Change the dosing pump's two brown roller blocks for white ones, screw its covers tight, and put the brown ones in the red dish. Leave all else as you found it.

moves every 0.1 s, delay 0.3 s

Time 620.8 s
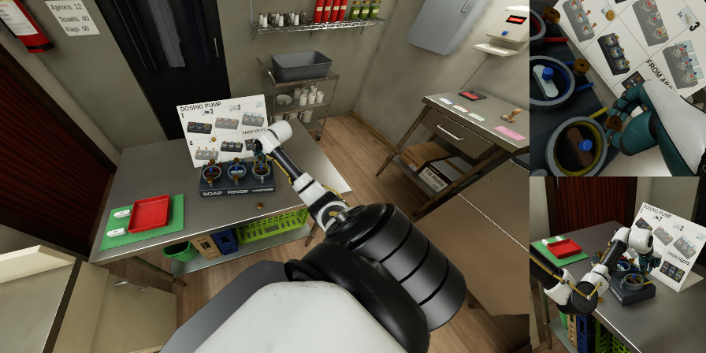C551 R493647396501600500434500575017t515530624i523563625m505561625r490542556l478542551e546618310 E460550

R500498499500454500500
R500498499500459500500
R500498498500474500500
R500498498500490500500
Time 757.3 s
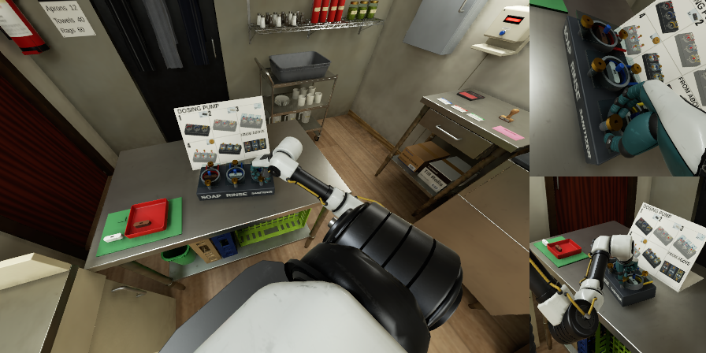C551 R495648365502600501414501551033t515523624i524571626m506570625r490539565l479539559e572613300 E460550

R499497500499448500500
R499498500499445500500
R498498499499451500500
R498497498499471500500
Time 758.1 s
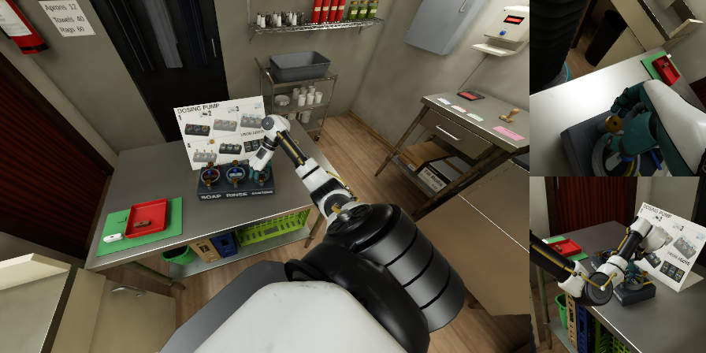C551 R495647365499600500429500429032t515523624i524571626m506570625r490540566l479539560e546612316 E460550

R499498499
Rt500510500i500494500m500491500
Rm500490500
Rt500505500i500494500m500495500
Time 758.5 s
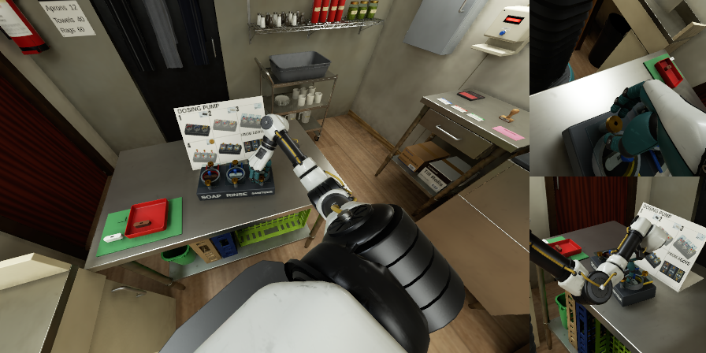C551 R495647366500600500430500428032t515523624i524571626m506570625r490540566l479539560e545612317 E460550

Rt500499500i500494500
Rt501509497i499496499m500495498
Rt502520494i499492497m499490496r500500497l500500498
Rt503526491i498490496m499487495
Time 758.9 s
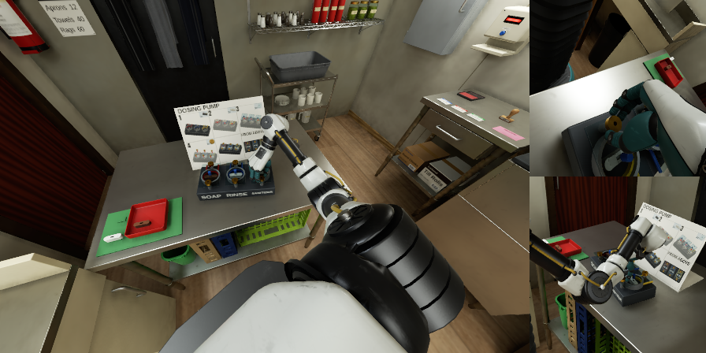C551 R495647366500600500430500428021t515528625i524565626m507564626r490540566l479539560e545612317 E460550

Rt502520493i499493497m499490496l501500497
R500499499500509500500i499493498m500489496r500500497l501500497
R500499499501530500500
R500499498501548500500t501521493i498492497r500500497l500500498
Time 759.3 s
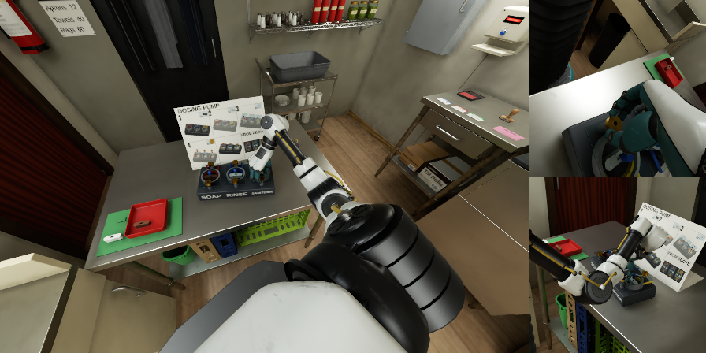C551 R495647366500600500430500428018t515530624i524562625m506564625r491540564l479539558e545612317 E460550

R500498498500554500500t501523492i498490497m499487495r499500497l500500498
R500499499500553501500t501526491i498489496m499486494l500500498
R500499499501550501500t502527490i498488496m499485493r500501497l500501498
R499499499501548500500r500501498l500501498
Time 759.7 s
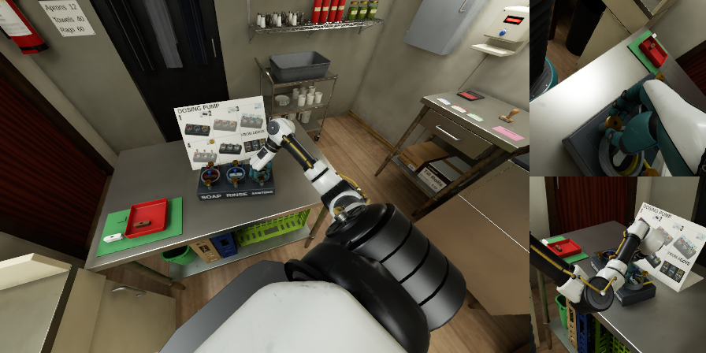C551 R495647366501600500409501458018t516530624i524563625m507564625r491540561l479539555e558611313 E460550

R499499499500548500500
R499499499501550500500
R499499500501551500500r500501499l500501499
R500499500501552499500
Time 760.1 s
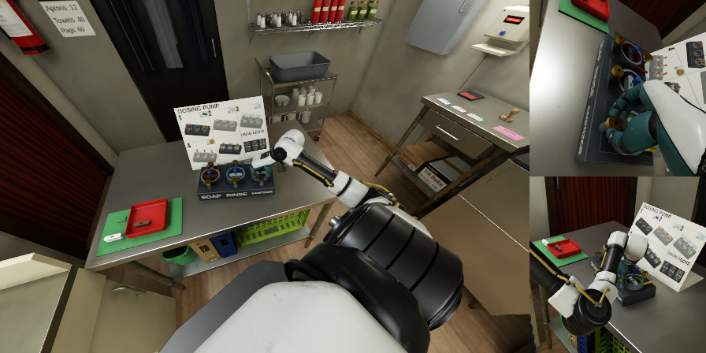C551 R495647366500600500404500528017t515531624i524563625m506564625r490541558l479540553e573609304 E460550

R500499500500553499500
R500499500500555499500t502526490r499501499l500501499
R500499500500556499500
R500499500500557498500
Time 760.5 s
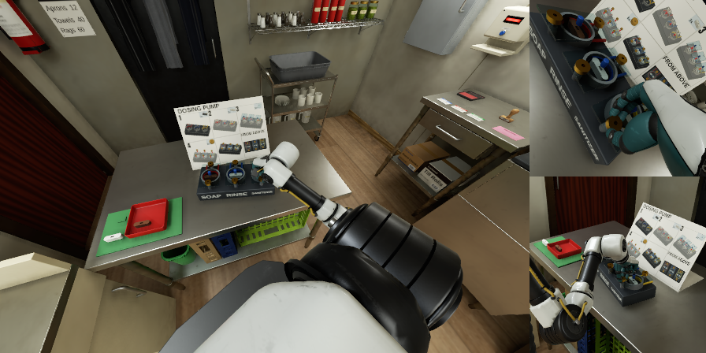C551 R495647366499600500446500584017t515531624i523563625m506564625r490541557l478541551e560625291 E460550

R500499499500558498500
R501498499500558499500
R501498499500556499500
R501498499500537499500
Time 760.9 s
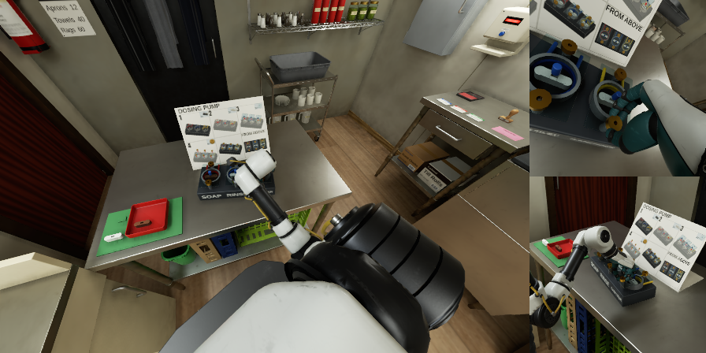C551 R495647366499600500523500597017t515531624i523563625m506564625r490542556l478542551e529635282 E460550

R501498498500516499500
R501498498
hold
Rt500522492i499491497m500488495r500501500
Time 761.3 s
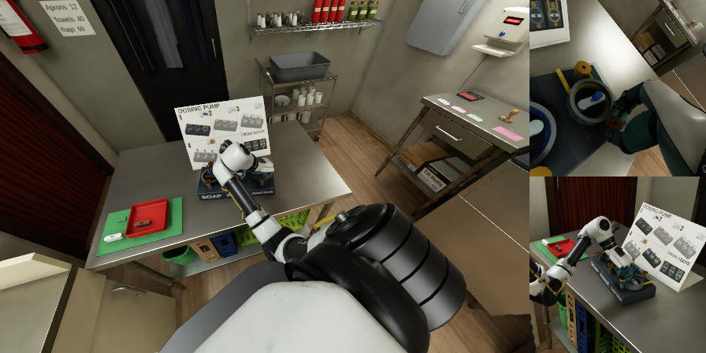C551 R496647366500600500582500558017t515531624i523562625m506564625r490542556l478542551e511631287 E460550

Rt500508498i500496499m500495498
R501498498500496500500t500499500i500501500m500501500r500499500
R501499498500479500500t500497500i499503500m500503500r500499500
R500499499500460500500t500496500i499505500m500505500
R500499499500448500500t499494500i500507500m500506500r500499502l500499501
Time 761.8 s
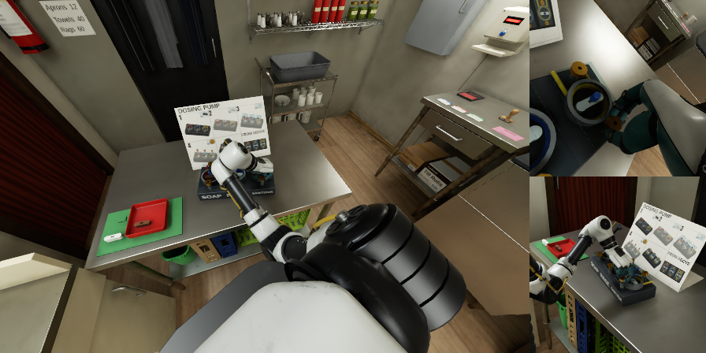C551 R496647366500600500584500555018t516530624i524562625m506564625r490543556l478542551e510630288 E460550

R500498499501445501500t499494500m500504500r500499506l501498505
R500498499501445501500t499497500i500503500r500499505l500498504
R499497499501445501500t499500500l501499506
R498497499500445500500r500500505
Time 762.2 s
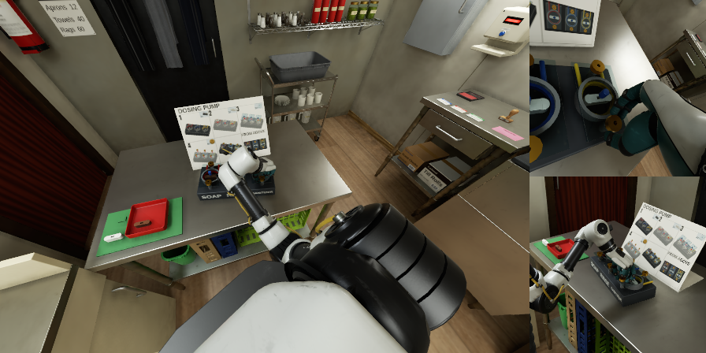C551 R496648366501600499551500586027t516525624i523568625m506569625r490541556l478542551e519634283 E460550

R498497499500444500500t500501500l501500504
R498497498500445501500r500500504l500500502
R498497497500447502500
R497497497499448502500
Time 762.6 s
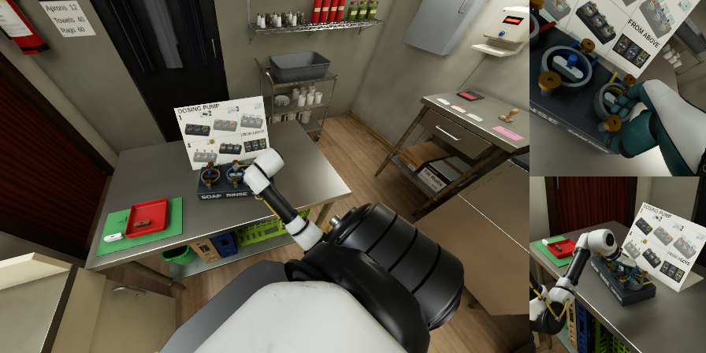C551 R496648366501600500478501598033t515523624i523571625m506570625r490540562l478540557e545632285 E460550

R497497498499449502500
R496497499500450502500l501500501
R497497499500450502500
R497497498500450501500
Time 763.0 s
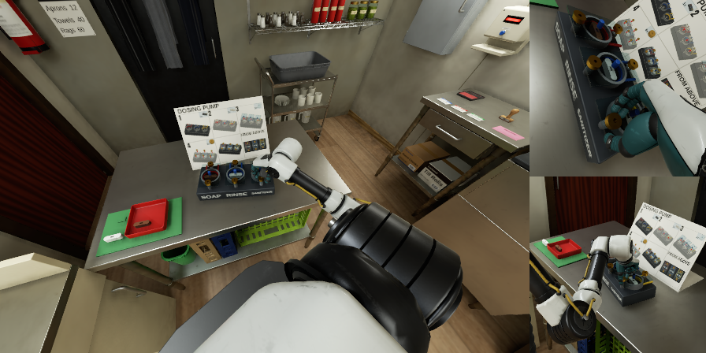C551 R496648366502600500418502557032t515523624i523571625m506570625r490540566l478539559e571615299 E460550

R497497498500448501500
R497497498499455502500
R497496498499474502500
hold
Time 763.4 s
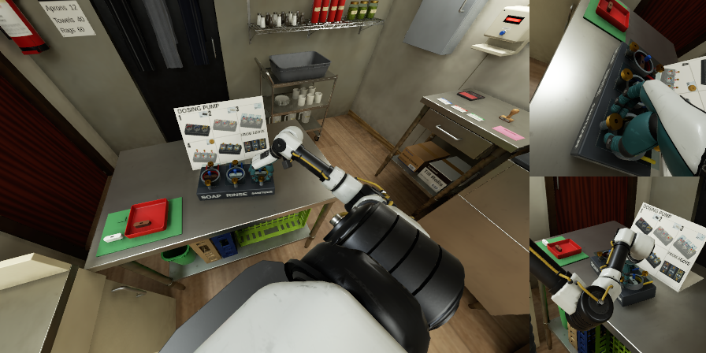C551 R496648366502600500400502491032t515523624i523571625m506570625r490540566l479539560e567609309 E460550

hold
hold
hold
Rt500505500i500496500m500496500
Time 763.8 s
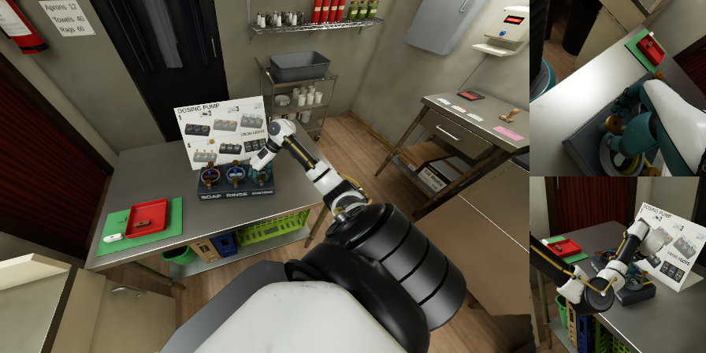C551 R495647366500600500412500452032t515523624i523571625m506570625r490540566l479539560e556611314 E460550

Ri500490500m500490500
Rt500505500m500495500
Rt500505500i500496500m500495500
Rt500503499m500498499
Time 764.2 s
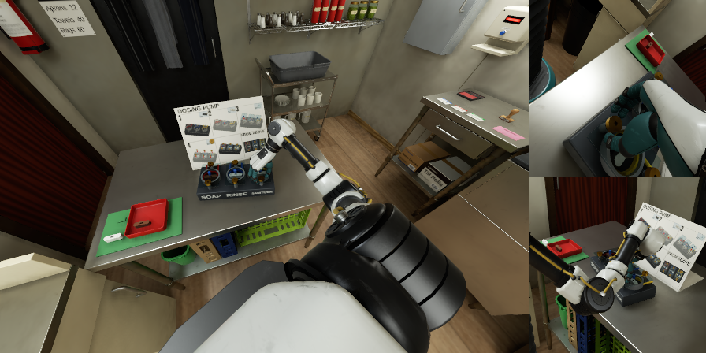C551 R495647366500600500412500452031t515524624i523570625m506570625r490540566l479539560e556611314 E460550

Rt501513496i499495498m500493497r500500498l500500498
Rt502521492i499490496m499489495r500500497
Rt502524491i498488496m499487494l501500497
R499498499500502500500m499487495r500500497l501500497
R500498499500519499500t502523492m500487495r500500497
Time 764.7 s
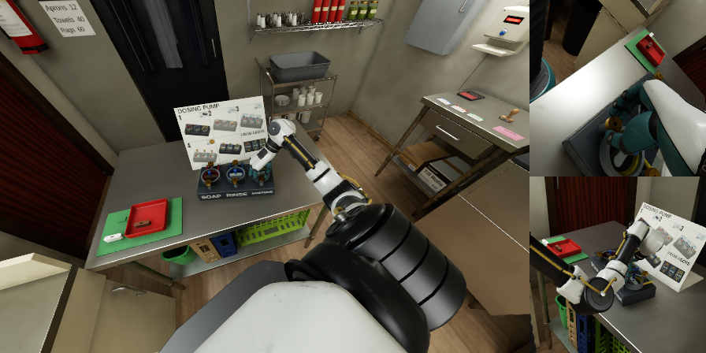C551 R495647366500600500412500452020t515529624i523563625m506564625r490540566l479539560e556611314 E460550

R500499499501539499500t502524491i498488496l500500498
R500499499501549500500m500487494r500500497l500500498
R500499499501550500500t502525491m500486494l500500498
R500499499500550500500r500501497l500501498
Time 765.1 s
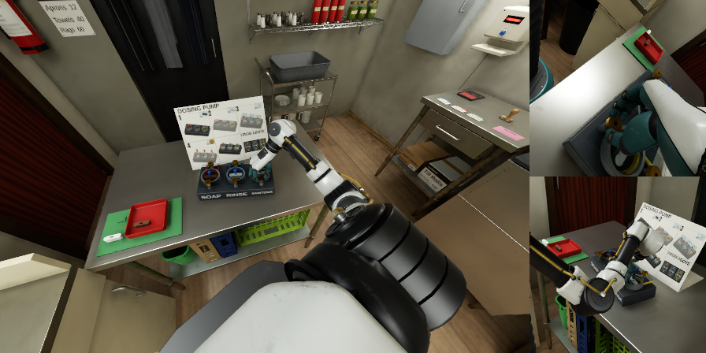C551 R495647366500600499408500461017t516530624i523562625m506563625r490540562l479540556e559611313 E460550

R500499499501549500500r500501497l500501498
R500499499501549500500
R500499499501550500500
R500499500500552500500r500501499l500501499
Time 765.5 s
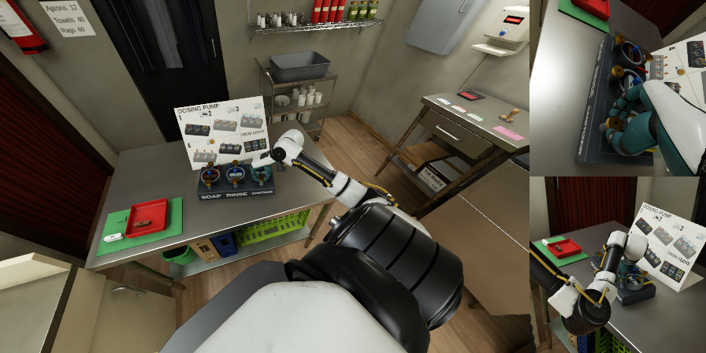C551 R495647366501600500404501529017t515530624i523562625m507564625r490540559l479540554e573609304 E460550

R500499500500554499500
R500499499500554498500
R500499499500554498500r499501499
R500499499500553499500
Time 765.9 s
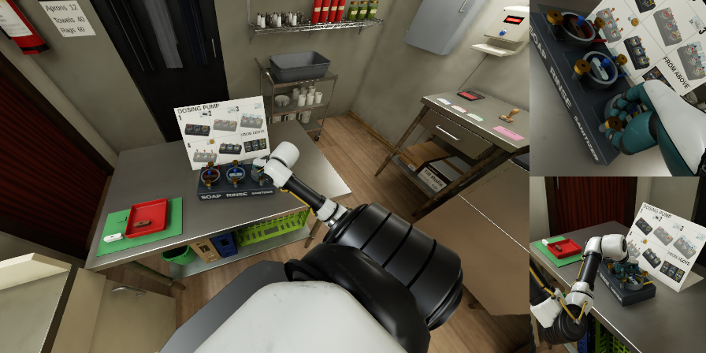C551 R495647366499600500446500584017t516530624i524562625m507564625r490541557l478541552e561625291 E460550

R500499499500554499500
R500499499500553499500
R500498498500553499500
R500498498500543499500
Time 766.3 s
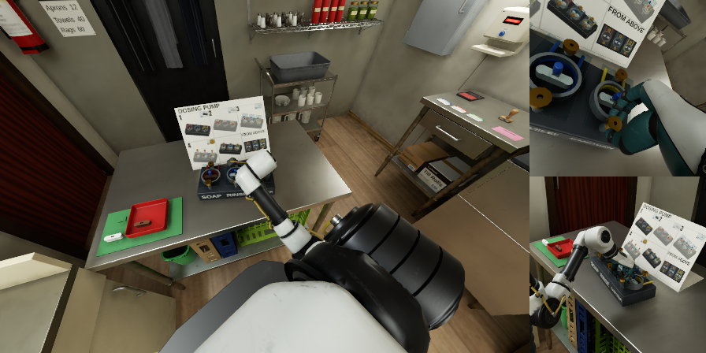C551 R496647366499600500520500598017t516530624i524562625m507563625r490542556l478542551e530635281 E460550

R500498498500524499500
hold
hold
Rt502521493i498490497m499488495r500501500
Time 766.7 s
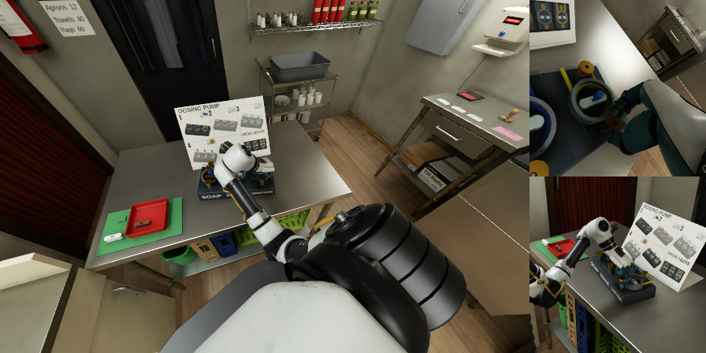C551 R496648366500600500579500561017t515530624i524562625m507563625r490542556l478542551e512631286 E460550

R501498498500496500500t501508498i499496499m499495498
R501499498499478500500t500499500i500501500m500501500r500499500
R501499498499458500500t500497500i500503500m500503500r500499500
R500499498500447500500t499496500i500505500m501505500
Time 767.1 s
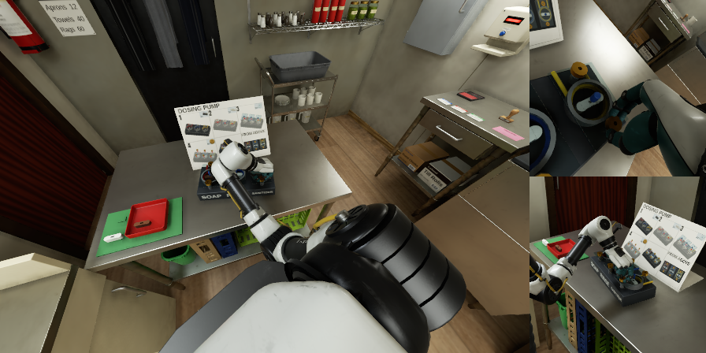C551 R495647366500600500583499555017t515530624i524562625m507564625r490542556l478542551e510630287 E460550

R500498499501445501500t498495500i500506500m500506500r500498502l500499503
R500498500501445501500t499496500i500506500r500499506
R499497499501448500500i500503500r500500505l501497504
R498497498500465500500t500499500r500500504l501499504
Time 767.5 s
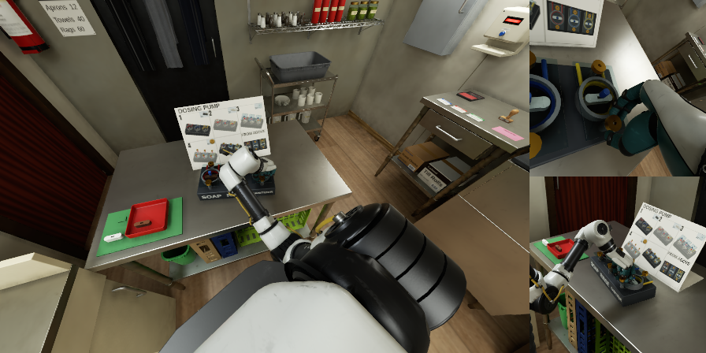C551 R496648366501600499549500587024t516527624i524565625m507566625r490542556l478542551e520634282 E460550

R497497498500485501500r500500502l500500503
Rr500500502l500500503
Rr500500502
Rr500500502
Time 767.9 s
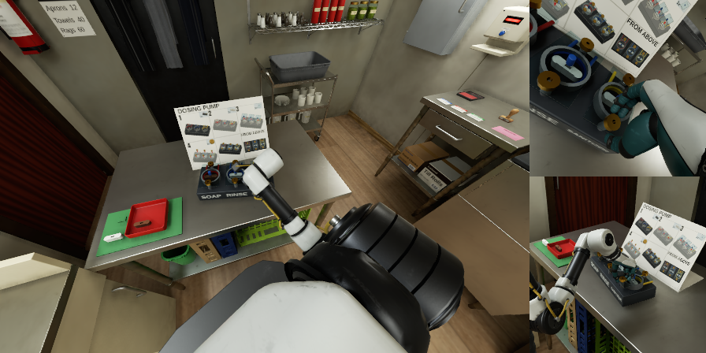C551 R496648366501600500486500599032t515523624i524571625m507571625r490541562l479539556e541633283 E460550

Rr500500502l501500501
R500499500r500500502
R500499500
hold
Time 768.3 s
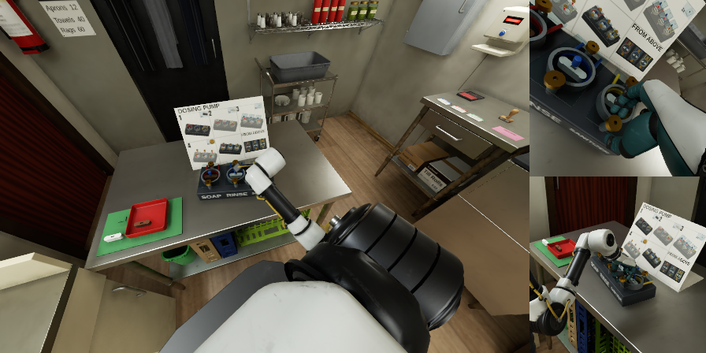C551 R495647366500600500483500598033t515523624i524570625m507571625r490541564l478539559e543633284 E460550

R499499500
hold
hold
Rt500511500i500490500m500490500
Rt501506499i500497500m500497499r500500499
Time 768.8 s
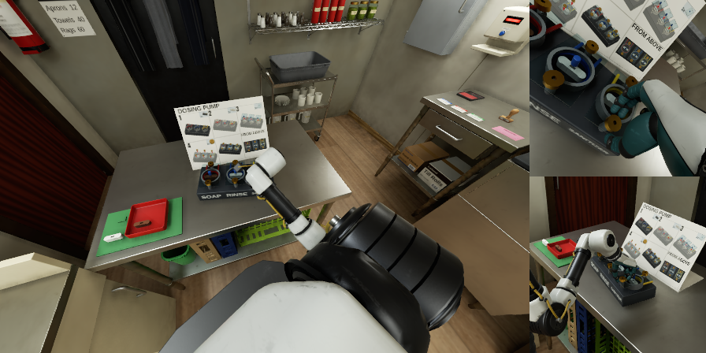C551 R495648366500600500483500598033t515523624i524570625m507571625r490540566l479539559e543633284 E460550

Rt500503500i500497500m500496500r500499500
Rt501503499i500498499m500498499
Rt501514497i499492498m499492498r500500499l500500499
Rt502524493i498488497m499488496r500500497l500500497
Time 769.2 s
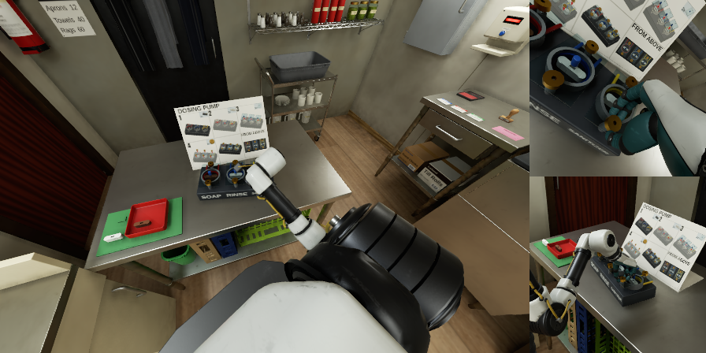C551 R495648366500600500483500598023t515527624i524565625m507565625r490540566l479539559e543633284 E460550

Rt503528490i498487496m499488495
Rr500500497
R499498499500509500500t505527490i498486496m500488495r500500497l501501498
R499498500500524500500l501501498
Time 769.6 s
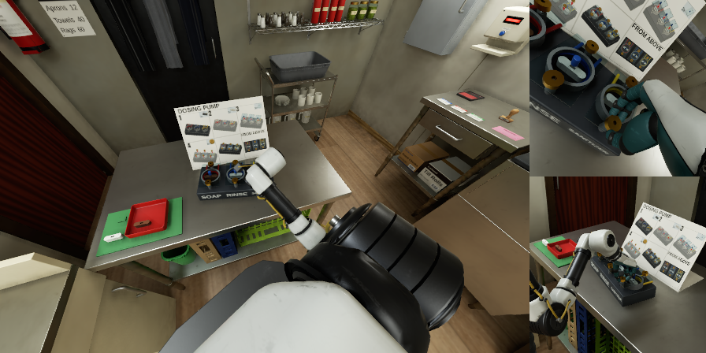C551 R495648366500600500483500598018t514529624i524563625m506562625r490540564l479539557e543633284 E460550

R499498500500536500500r500500497l501501498
R499498499500541499500m499488495r500501497l500500498
R499499499500542499500
R499499500500542499500t507528489r500501497l500500498
